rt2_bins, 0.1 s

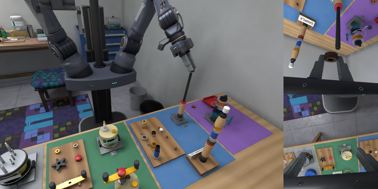R 364 -151 441, 0 0 -100, 0 100 0, 110. L 552 337 322, 54 35 -76, -55 84 0, 27. Base. Camera 1049 -100 583, -77 32 -56, 35 93 6

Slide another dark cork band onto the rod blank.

0 128 128 128 128 128 128 0 126 130 128 128 128 130 252 128 128 128
